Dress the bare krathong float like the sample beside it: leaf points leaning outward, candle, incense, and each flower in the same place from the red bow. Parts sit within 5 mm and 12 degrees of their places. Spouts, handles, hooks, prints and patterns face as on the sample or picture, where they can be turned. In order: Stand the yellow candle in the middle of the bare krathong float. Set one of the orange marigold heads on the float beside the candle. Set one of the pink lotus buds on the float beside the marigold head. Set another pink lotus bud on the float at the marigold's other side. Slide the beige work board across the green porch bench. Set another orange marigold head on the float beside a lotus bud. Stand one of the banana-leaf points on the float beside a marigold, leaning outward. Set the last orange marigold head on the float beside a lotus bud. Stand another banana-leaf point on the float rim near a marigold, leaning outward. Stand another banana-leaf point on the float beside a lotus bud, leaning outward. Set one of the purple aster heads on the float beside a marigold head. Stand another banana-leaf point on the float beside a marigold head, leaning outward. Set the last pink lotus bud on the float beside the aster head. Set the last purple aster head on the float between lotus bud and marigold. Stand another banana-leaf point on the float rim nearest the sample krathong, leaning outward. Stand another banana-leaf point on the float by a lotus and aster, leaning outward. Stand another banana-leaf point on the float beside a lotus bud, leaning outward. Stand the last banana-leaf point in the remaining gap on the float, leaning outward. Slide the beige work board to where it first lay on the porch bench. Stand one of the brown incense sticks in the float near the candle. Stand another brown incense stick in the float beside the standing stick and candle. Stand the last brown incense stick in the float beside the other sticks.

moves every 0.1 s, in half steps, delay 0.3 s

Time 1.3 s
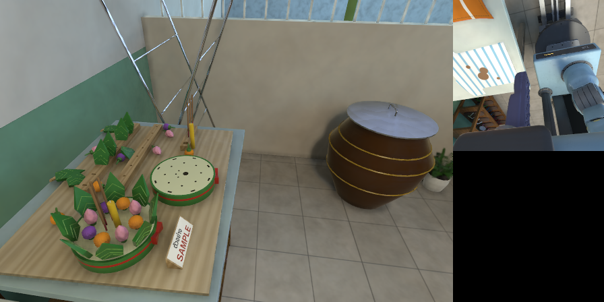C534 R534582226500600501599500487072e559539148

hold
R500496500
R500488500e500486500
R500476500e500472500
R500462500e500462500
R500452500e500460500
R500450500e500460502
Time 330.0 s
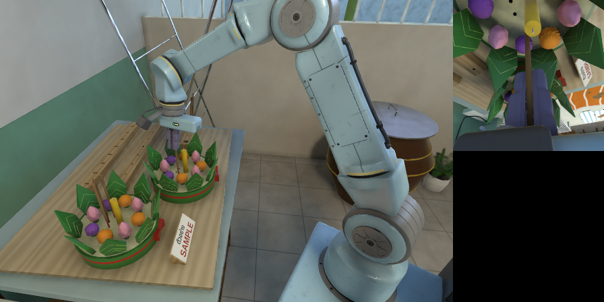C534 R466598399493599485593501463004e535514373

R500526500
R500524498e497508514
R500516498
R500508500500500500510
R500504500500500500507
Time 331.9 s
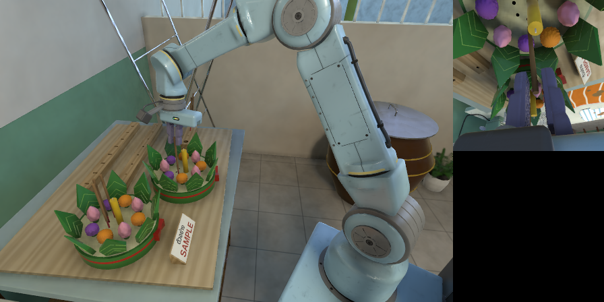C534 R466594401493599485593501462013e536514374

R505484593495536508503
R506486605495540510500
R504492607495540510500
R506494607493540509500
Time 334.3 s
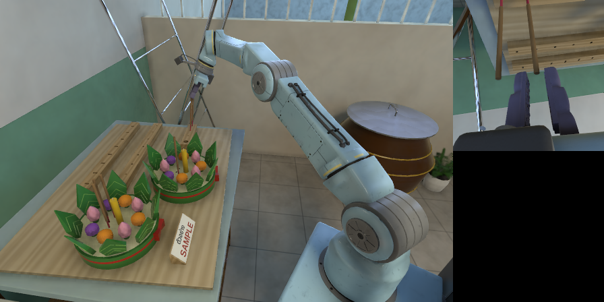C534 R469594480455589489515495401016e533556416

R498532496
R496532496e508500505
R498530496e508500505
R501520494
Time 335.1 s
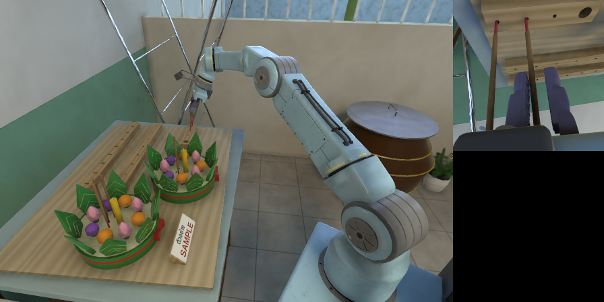C534 R468607478456589489515495401016e535554415

R500500500500500500484
hold
hold
hold
hold
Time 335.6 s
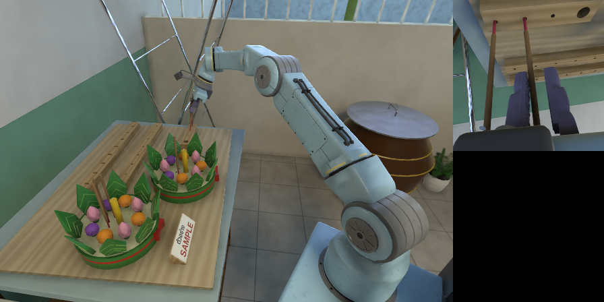C534 R468606477455589489515495401014e535553415

hold
R502482502
R504462502
R504448500500498500500
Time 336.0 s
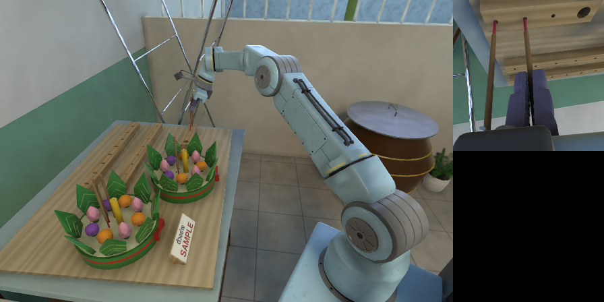C534 R468606477455589489515495401005e535553415

R504444498500494498500
R502446484504482496500
R499452468511468493500
R497456447513458491500
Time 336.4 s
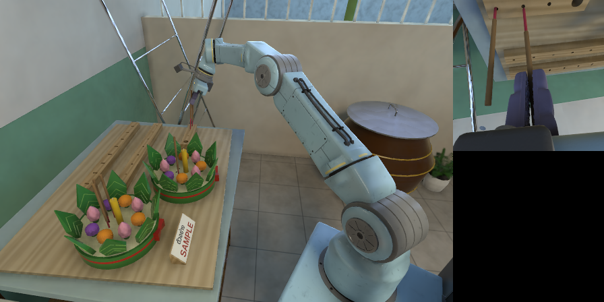C534 R468598478456589488516495401005e535552415

R495466433513452491500
R495474425511448491500
R493482423509446491500
R493486423507446493500
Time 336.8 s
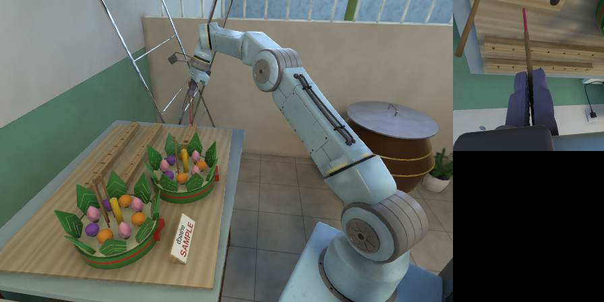C534 R468588469464592485540501408005e533548411

R494488421507446493500
R494492421505448494500
R492496421503448494500
R493498423501446494500
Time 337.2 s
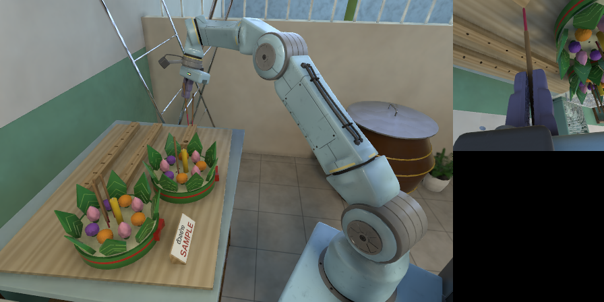C534 R467584452477595479573503432005e532537402

R494500421498446496500
R494504421496446498500
R494508421494446497500
R493512423494448497500
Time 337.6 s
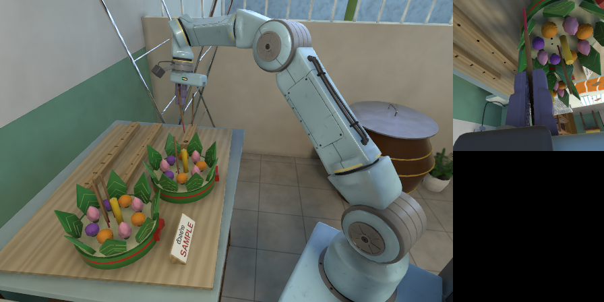C534 R465583435490596474595501467005e531531394

R495516425492446499500e495494487
R495524431490448499500
R498534440490454499500
R498540456492466499500
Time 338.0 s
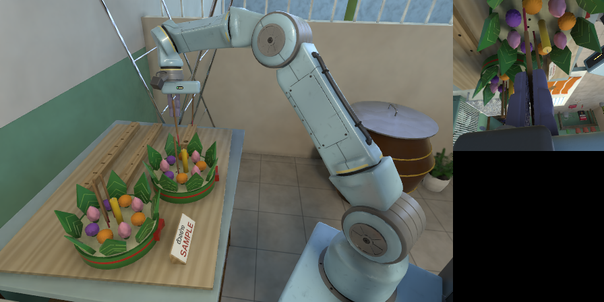C534 R464585418504595469600499508005e530527389

R500538476494480501500
R501524490
hold
R500500500
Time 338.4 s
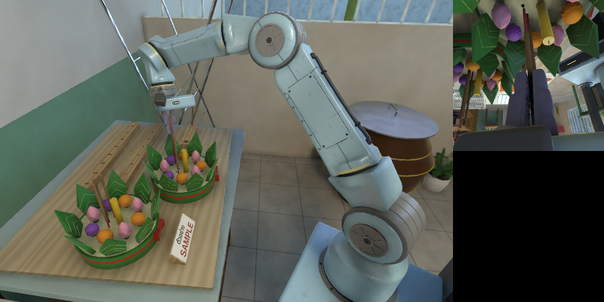C534 R464592406514593466593500538005e528527388

hold
hold
R500502496500500498500
R503506492
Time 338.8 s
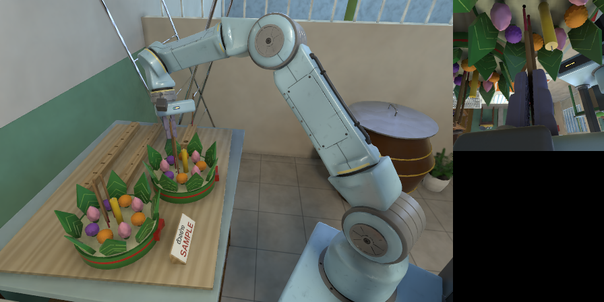C534 R464595406514593465592501539005e528528388

R503508494
R500508498502500500500
R498508500
R500508500
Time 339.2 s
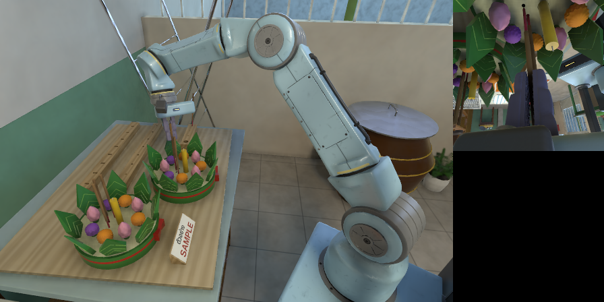C534 R464595404515593465592500539005e527528388

R502510500
R500510500
R500506500
hold
